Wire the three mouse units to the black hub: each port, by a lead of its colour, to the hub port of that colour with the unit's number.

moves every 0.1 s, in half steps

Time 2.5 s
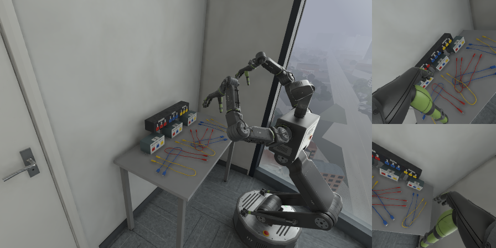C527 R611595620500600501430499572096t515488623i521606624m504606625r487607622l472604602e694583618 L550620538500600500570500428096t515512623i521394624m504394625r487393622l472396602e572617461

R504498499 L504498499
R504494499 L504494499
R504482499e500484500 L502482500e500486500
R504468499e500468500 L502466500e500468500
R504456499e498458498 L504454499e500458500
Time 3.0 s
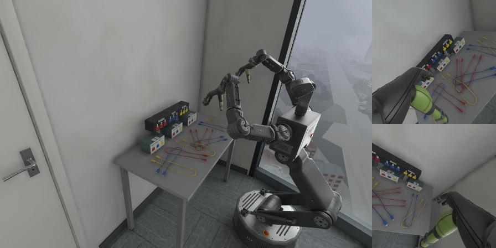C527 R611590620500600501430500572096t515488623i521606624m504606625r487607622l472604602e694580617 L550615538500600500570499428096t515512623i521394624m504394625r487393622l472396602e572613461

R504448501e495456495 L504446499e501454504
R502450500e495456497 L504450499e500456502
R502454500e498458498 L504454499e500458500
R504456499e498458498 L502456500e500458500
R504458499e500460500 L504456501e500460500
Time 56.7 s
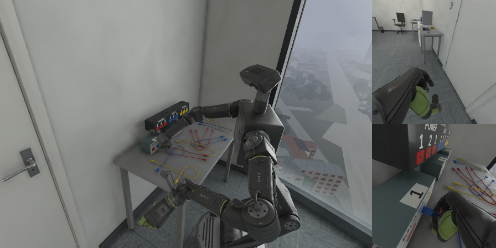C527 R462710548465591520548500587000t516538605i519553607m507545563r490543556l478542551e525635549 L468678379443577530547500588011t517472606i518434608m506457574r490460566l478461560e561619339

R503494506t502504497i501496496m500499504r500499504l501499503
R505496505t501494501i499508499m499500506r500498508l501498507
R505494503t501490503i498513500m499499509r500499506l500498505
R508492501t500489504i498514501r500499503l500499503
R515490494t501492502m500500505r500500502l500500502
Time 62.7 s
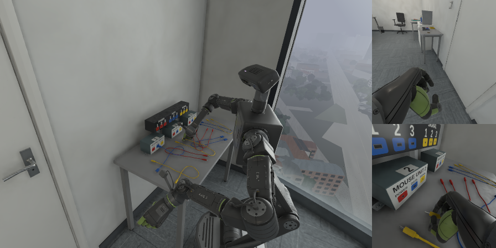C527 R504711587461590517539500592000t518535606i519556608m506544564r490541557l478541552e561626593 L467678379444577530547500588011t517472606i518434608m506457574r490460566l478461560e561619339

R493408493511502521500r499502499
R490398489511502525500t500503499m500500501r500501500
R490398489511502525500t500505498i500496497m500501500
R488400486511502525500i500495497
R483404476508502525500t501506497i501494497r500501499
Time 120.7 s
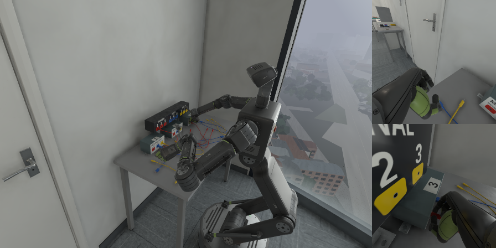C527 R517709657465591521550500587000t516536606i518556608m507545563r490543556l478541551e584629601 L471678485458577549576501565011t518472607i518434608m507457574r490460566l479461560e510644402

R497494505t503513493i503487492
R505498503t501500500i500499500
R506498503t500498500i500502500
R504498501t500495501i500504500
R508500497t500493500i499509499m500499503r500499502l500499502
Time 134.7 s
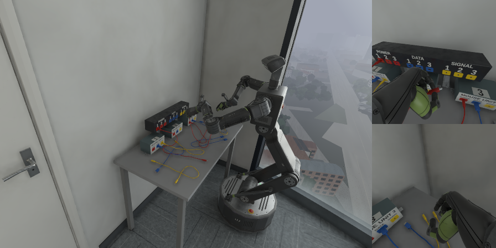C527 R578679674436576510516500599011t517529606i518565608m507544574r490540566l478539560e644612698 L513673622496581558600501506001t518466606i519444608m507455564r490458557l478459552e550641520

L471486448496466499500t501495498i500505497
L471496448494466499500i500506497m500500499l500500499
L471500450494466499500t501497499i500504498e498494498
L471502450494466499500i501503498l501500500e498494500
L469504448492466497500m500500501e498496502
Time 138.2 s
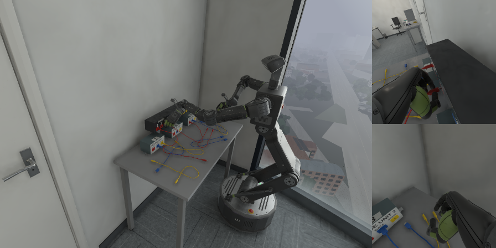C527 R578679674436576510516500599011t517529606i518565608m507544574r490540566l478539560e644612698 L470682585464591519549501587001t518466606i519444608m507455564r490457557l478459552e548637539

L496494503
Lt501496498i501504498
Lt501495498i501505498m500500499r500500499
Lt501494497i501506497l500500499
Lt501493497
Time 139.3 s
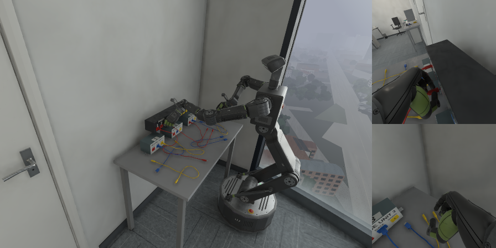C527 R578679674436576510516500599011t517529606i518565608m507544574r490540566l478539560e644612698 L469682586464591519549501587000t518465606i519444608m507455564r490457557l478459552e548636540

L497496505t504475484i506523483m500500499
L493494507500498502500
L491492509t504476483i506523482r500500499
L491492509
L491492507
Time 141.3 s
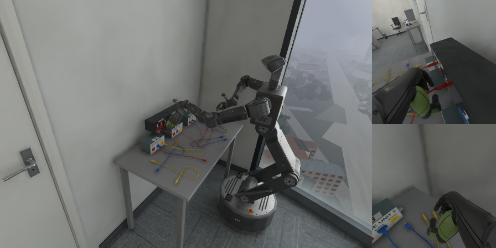C527 R578679674436576510516500599011t517529606i518565608m507544574r490540566l478539560e644612698 L474682584464591519549501587010t517471607i518435608m506457574r490460566l478461557e548639535

hold
hold
Ll500500501
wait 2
L508496497i500499500
L515492492
L528486484e498496472
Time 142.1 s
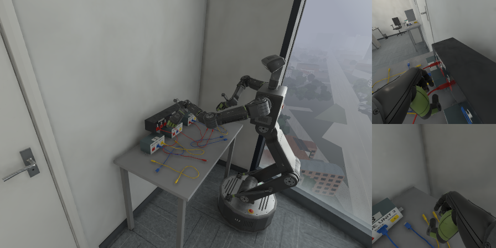C527 R578679674436576510516500599011t517529606i518565608m507544574r490540566l478539560e644612698 L476681583464591519549501587011t517471607i518434608m506457574r490460566l478461559e548639533

L544480480
L563476475500504500500
L578478481500510498500
L585492502500522498500
L586508526500530500500e506510471
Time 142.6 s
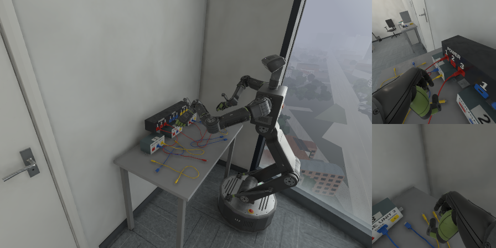C527 R578679674436576510516500599011t517529606i518565608m507544574r490540566l478539560e644612698 L495678581467591523559501581011t517471607i518434608m506456574r490460566l478461559e550640520

L584520541500534500500
L581522545500536500500
L581522545500536500500
L581522545500534498500
L579522546500534498500e505514507
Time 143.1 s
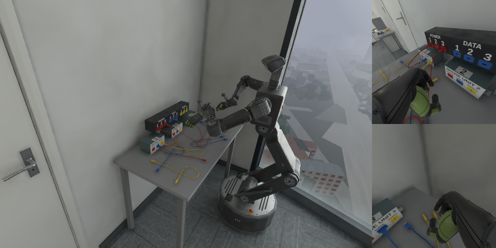C527 R578679674436576510516500599011t517529606i518565608m507544574r490540566l478539560e644612698 L517684595476592533582501558011t517471607i518434608m506456574r490460566l478461559e552645518

L579524544500536500500e505512507
L579522544500536500500e505514509
L579522546500536500500e506518515
L579522546500534500500e507518519
L577522544502534500500e509518519
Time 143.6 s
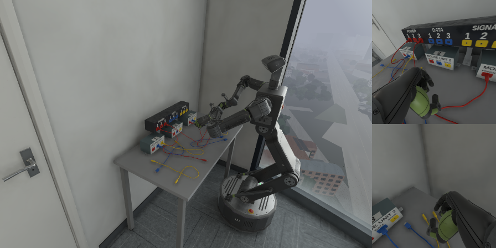C527 R578678674436576510516500599011t517529606i518565608m507544574r490540566l478539560e644612698 L538691608488592538596501528011t517471607i518434608m506456574r490460566l478461559e554649522

L577522546502534500500e509518521
L579524544500536500500e508516525
L579522546500536500500e508516529
L577522546500534500500e510518531
L577522544500534500500e511516533
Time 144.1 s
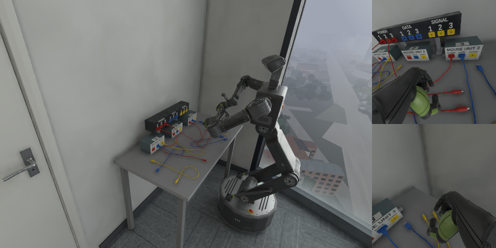C527 R578679674436576510516500599011t517529606i518565608m507544574r490540566l478539560e644612698 L559698622501592540600501495011t517471607i518434608m506456574r490460566l478461559e556654529

L574524542500534500500e510514531
L563530536500528498500e512516527
L546536526502520498500e513516518
L526532513502512500500
L508520503
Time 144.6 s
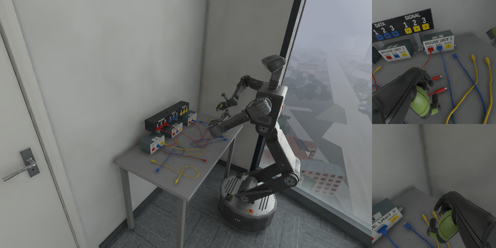C527 R578679674436576510516500599011t517529606i518565608m507544574r490540566l478539560e644612698 L572706630509591539597501475011t517471607i518434608m506456574r490460566l478461559e559658535

L502508500
hold
hold
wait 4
L498504502i500502500
L495512511500502500500
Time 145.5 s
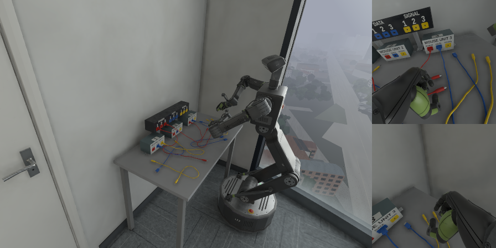C527 R578679674436576510516500599011t517529606i518565608m507544574r490540566l478539560e644612698 L571708631509591539597501475011t517471607i518435608m506456574r490460566l478461559e559659536

L493524519i500501500
L489534524
L492534517
L499526506500502500500
L500518500
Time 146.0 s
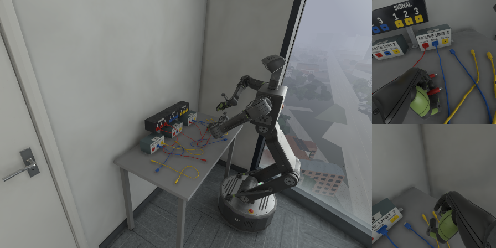C527 R578679674436576510516500599011t517529606i518565608m507544574r490540566l478539560e644612698 L569716635510592539596500473010t517471607i518435608m506456574r490460566l478461559e562662539

L500512498
Le499498504
hold
hold
Lt501500501
Lt500496501i500505500
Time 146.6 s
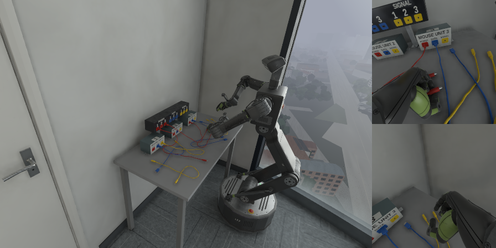C527 R578679674436576510516500599011t517529606i518565608m507544574r490540566l478539560e644612698 L569717635510591539596500473010t517471606i518435608m506456574r490460566l478461559e562661539

hold
Lt500496500
Li501505500
Lt500498500i501505500
Lt499498500
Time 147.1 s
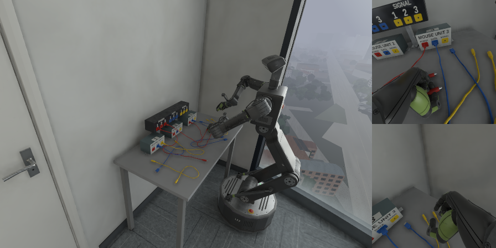C527 R578679674436576510516500599011t517529606i518565608m507544574r490540566l478539560e644612698 L569717635510591539596500473002t518467606i519442608m506457574r490460566l478461559e562661539

Lt500501500i499500500
Lt500498499i500502499m500500499r500500499
Lt500495497i501505497m500500497r500500497l501500497
Lt500493496i501507496
Lt500494497m500500497r500500497
Lt500493497i501508497m500500497r500500497l501499498
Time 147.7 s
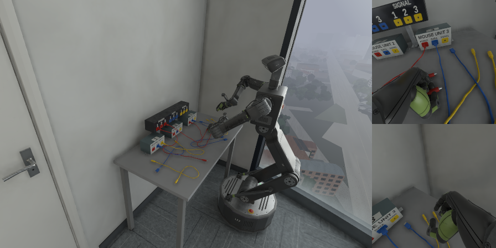C527 R578679674436576510516500599011t517529606i518565608m507544574r490540566l478539560e644612698 L569717635510592539596500473000t518465605i519444606m506456571r490460563l479461556e562662539

Lm500500497l501499498
Lm500500497r500500497l500500498
Lm500500497r500500497l500500498
L502496498
L504488497t501493497m500500497r500499497l500499498
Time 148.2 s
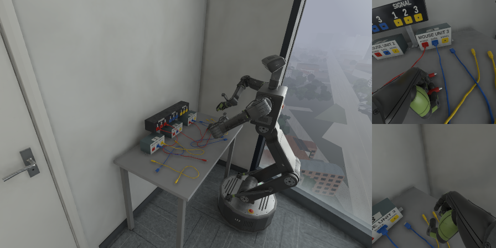C527 R578679674436576510516500599011t517529606i518565608m507544574r490540566l478539560e644612698 L569717635510592539596500473000t518465605i519444607m506456566r490460559l479460553e562661539

L504470499504500499500t501494498i501506497m500500497l500499498
L504448501508500499500t501497499i501504498
L502424500514500496500t500498499i500503499m500499498r500499499l500499499e482476486
L500404500521500493500m500499500r499498500e477470477
L497398496525498492500e478474471
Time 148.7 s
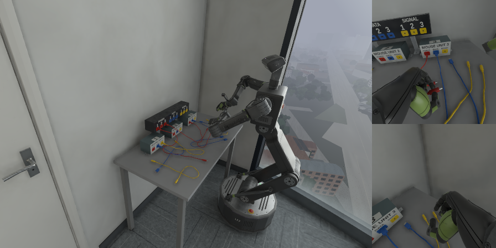C527 R578678674436576510516500599011t517529606i518565608m507544574r490540566l478539560e644612698 L570701636513587548596501474001t518466606i518444608m506456563r490458557l478458551e558657536

L493400491523496493500i501503498l500500501e482478470
L475414479520486495500t500497498i501504497e486482470
L457434470516474496500i501503498e490486471
L448462463508466499500i501504497l501500500e497494476
L446484461502464500500i500504498e500498484
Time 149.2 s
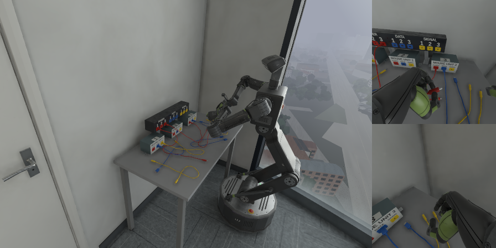C527 R578678674436576510516500599011t517529606i518565608m507544574r490540566l478539560e644612698 L561681630505577563600501491001t518465606i519443608m506455564r489457557l478458552e555653528

L444498461498464500500
L442502462496464501500t500497499i500503499r500500499
L444504461496464499500
L444504461496464499500
L444506461496464501500e498496498
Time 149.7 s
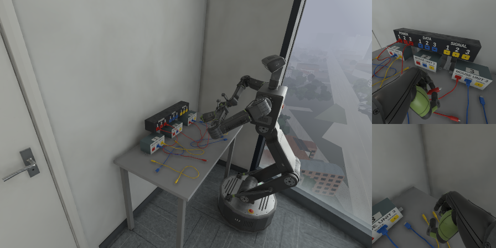C527 R578679674436576510516500599011t517529606i518565608m507544574r490540566l478539560e644612698 L545682619485579559597500525001t518465606i518443608m506455564r490458557l478458552e556654525

L444504461496464501500
L444504461496464499500
L444504461496464499500
L442502464496464499500
L442502464496464499500e497496506
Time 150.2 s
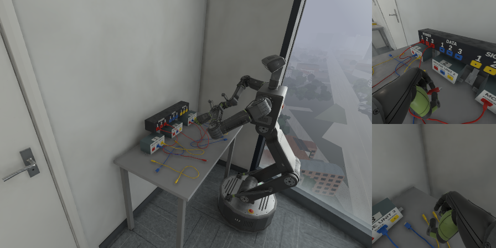C527 R578679674436576510516500599011t517529606i518565608m507544574r490540566l478539560e644612698 L529683608467581548583500556001t518465606i518443608m506455564r490458557l478458552e556654525

L444504463496464499500e495494509
L442504462498464498500e497496508
L438510462497464496500e499498510
L435520465495466495500e500498516
L431540471493470493500e501502522
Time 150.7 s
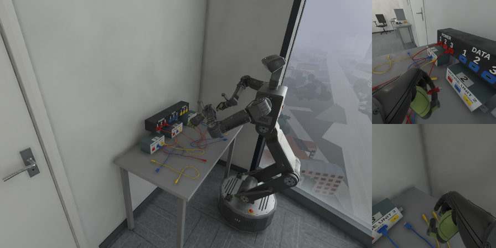C527 R578678674436576510516500599011t517529606i518565608m507544574r490540566l478539560e644612698 L512687597456584532559500580001t518465606i518443608m506455564r490458557l478458552e555653527

L430558477493476491500e502504528
L438572488492486489500t501497499i501504498
L449576497492494489500t501496498i501505497
L464564499495498491500t501495498i501506497
L476546501495500493500t500493497i501507496m500500499l500500499
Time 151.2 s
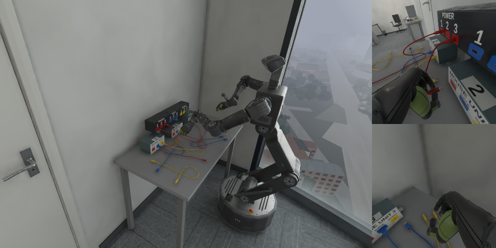C527 R578679674436577510516500599011t517529606i518565608m507544574r490540566l478539560e644612698 L496705593462590521548501587001t518466606i519444608m506455564r490458557l478458552e557655536

L486528502497502496500t500492496i501508496r500499499
L492516501500502498500t501491496i502509496
Lt501493497i502507497
Lt501495498i501505498
L502498500t500496498i500504498
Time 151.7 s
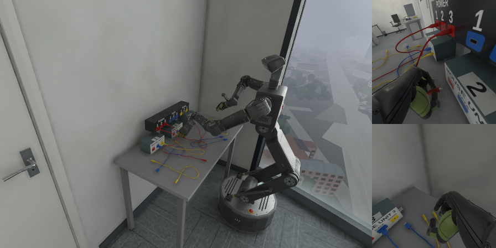C527 R578679674436576510516500599011t517529606i518565608m507544574r490540566l478539560e644612698 L494710593464591520549500587001t518465606i520444608m506455563r490457556l478458551e557655538

Lm500500501l500500501
Lr500501501
hold
hold
L496498501500498500500
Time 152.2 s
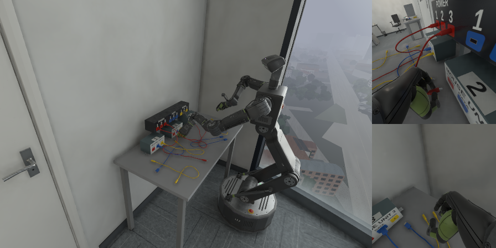C527 R578679674436576510516500599011t517529606i518565608m507544574r490540566l478539560e644612698 L494710593464591520549500587001t518466606i519444608m506455564r490458557l478458552e557655538

L490498503500496500500
L483496508500494500500
L477496511500494500500
L479496509500494500500
L485498506
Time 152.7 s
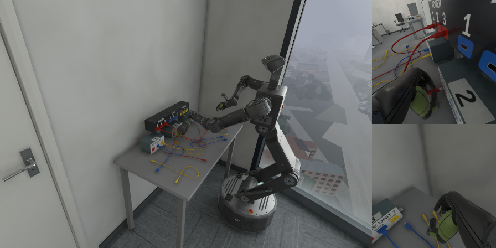C527 R578679674436576510516500599011t517529606i518565608m507544574r490540566l478539560e644612698 L488710595464591518544500590001t518466606i519444608m506455564r490458557l478458552e557654545

L489496506500498502500
L492496503
L494496503
L496496503t501495498i501506497
Lt501494498r500499499
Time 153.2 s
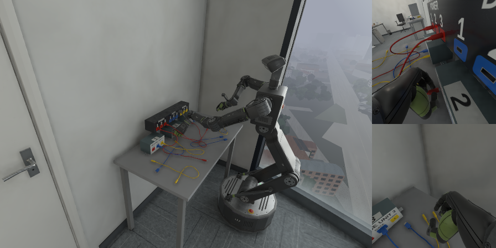C527 R578679674436576510516500599011t517529606i518565608m507544574r490540566l478539560e644612698 L487710596463591517544501590001t517465606i519444608m506455564r490458557l478458552e557653548

L498498502t501493497i501507496m500500499
Lt502492497i502508496l501500499
Lt502491496i502509495
Lt502488495i502511494l501500500
Lt503481489i503518488m500500501r500500501
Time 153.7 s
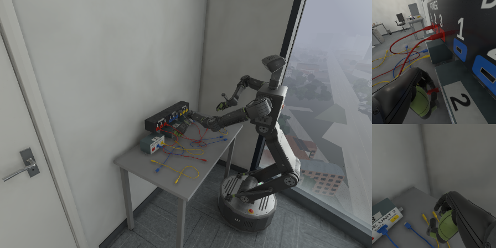C527 R578679674436576510516500599011t517529606i518565608m507544574r490540566l478539560e644612698 L486710596463591517544501590000t516465606i519444608m506455563r490457556l478458551e557653548

Lt505476483i505523482
L498496502500498500500t505476483r500500499
L494496503m500500499
L491494505500498500500
L487492508
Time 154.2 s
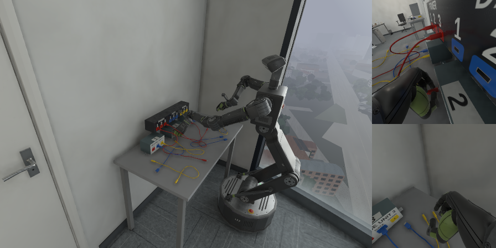C527 R578678674436576510516500599011t517529606i518565608m507544574r490540566l478539560e644612698 L486710596463592516542501591000t516464606i519444608m506455563r490457556l479458551e558652550

L485490510
L485490510
hold
L491490505
hold
hold
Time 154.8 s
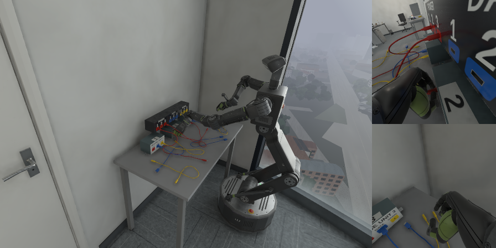C527 R578678674436576510516500599011t517529606i518565608m507544574r490540566l478539560e644612698 L485710597463592516542501591000t515464606i518444608m506455563r490457556l479458551e558651553

L499494504t503487493i503514492
L504496501t500501500i500501500
L506498501t500502500i500498500
Lt500504500i500496500
L510500499500502500500t500508501i499492499m500501503r500501502l500501502
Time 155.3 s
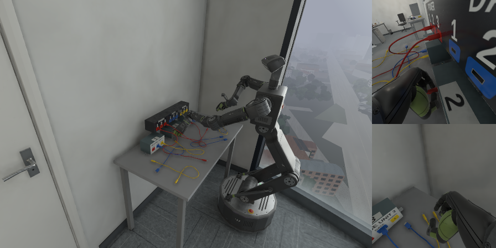C527 R578679674436577510516500599011t517529606i518565608m507544574r490540566l478539560e644612698 L485710597463591517543501591004t516467606i518440609m506455563r490457556l479458551e558652551

L515498494500504500500t501506501i499492499m500501506r500500504l500502504e493502481
L520498485500506500500t502503500m500500507r500501503l500501503
L522498483500508500500i500499500m500500506r500502506l501503503
L522500485500508498500i500502500m500500506l501501504
L517500490500506498500r500500503
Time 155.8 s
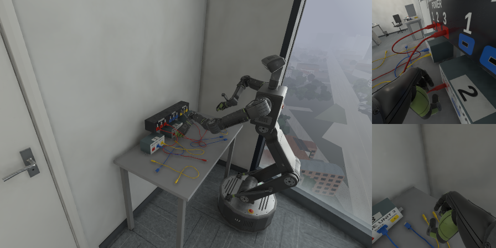C527 R578679674436576510516500599011t517529606i518565608m507544574r490540566l478539560e644612698 L491710595464591519548501588010t517471606i517435608m506457572r490460563l479462557e557654543

L507498493500504500500r500500502l500499503
L504498497r500500502
hold
hold
Lr500500501
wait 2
L507496495t500501500i500499500m500500501
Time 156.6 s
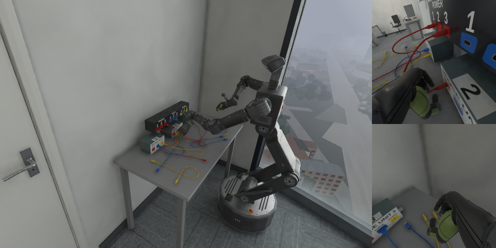C527 R578679674436576510516500599011t517529606i518565608m507544574r490540566l478539560e644612698 L491710594464591519549501587010t517471606i517435608m506457574r490460566l479461559e557654541

L515492492
L528480484
L538466481
L536438481
L530412484e482474470
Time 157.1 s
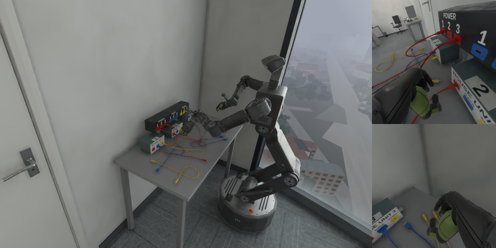C527 R578679674436576510516500599011t517529606i518565608m507544574r490540566l478539560e644612698 L499700590464591519549501587011t517472606i517434608m506457574r490460566l479461559e556655533

L526398484e478464475
L528400486500504500500e481466476
L539418491500516500500
L550440495500528500500
L550468499500534500500
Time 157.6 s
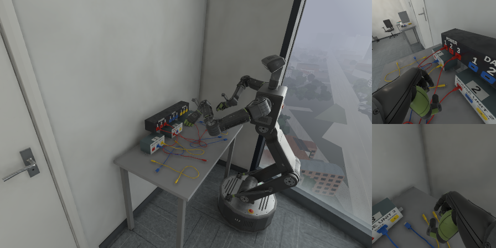C527 R578679674436576510516500599011t517529606i518565608m507544574r490540566l478539560e644612698 L510679589467591525561501579011t517472606i518434608m506457574r490460566l479461559e552647524

L549492503500536500500
L545506506500536500500
L543512506500536500500
L545514506500538500500
L545514506500538500500e505494463
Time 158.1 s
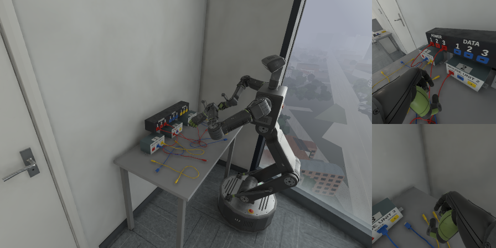C527 R578679674436576510516500599011t517529606i518565608m507544574r490540566l478539560e644612698 L522682591477591534585501553011t517472606i518434608m506457574r490460566l479461559e554648514

L543514506500536500500
L543514506500536498500
L545514506500536498500
L543512506500536500500
L543514506500538500500
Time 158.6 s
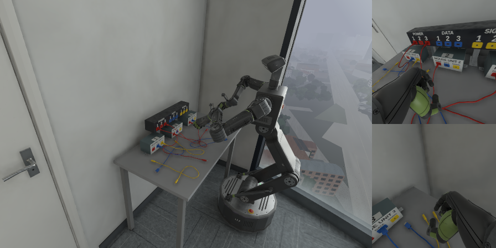C527 R578679674436576510516500599011t517529606i518565608m507544574r490540566l478539560e644612698 L534686594491592539598501521011t517472606i518434608m506457574r490460566l479461559e557647505

L544514508500538500500
L544514508502536500500
L543514506502536500500e505486475
L543512506500536500500e503486477
L544512508500536500500
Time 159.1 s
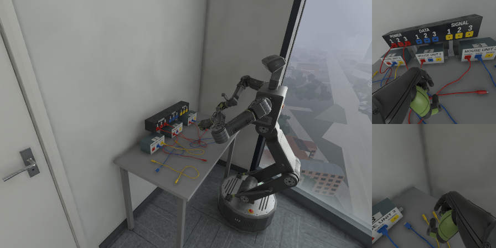C527 R578679674436576510516500599011t517529606i518565608m507544574r490540566l478539560e644612698 L546690596505591540599501486011t517472606i518434608m506457574r490460566l479461559e559645498

L546514508500538500500
L544514508500538500500
L544514508500536500500
L544514508500536500500
L544514508500536500500
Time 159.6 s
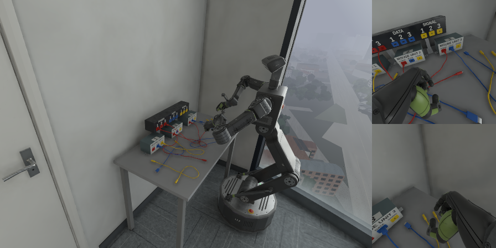C527 R578679674436576510516500599011t517529606i518565608m507544574r490540566l478539560e644612698 L559695599519592535588500453011t517472606i518434608m506457574r490460566l479461559e560644495

L542512510500536500500
L544512510500536500500
L544514510502536500500e491490507
L546514508500536500500e489490512
L546512508500538500500
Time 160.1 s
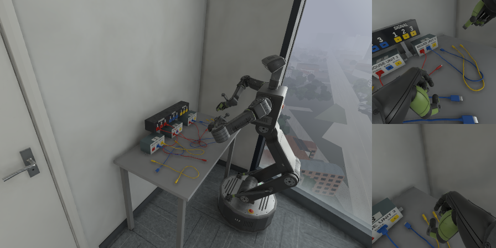C527 R578679674436577510516500599011t517529606i518565608m507544574r490540566l478539560e644612698 L571699602530592527567500425011t517472606i518434608m506457574r490460566l479461559e559642496

L544514510500538500500
L544516510500536500500
L542520508500534500500
L535524507500530500500
L525524505500518500500
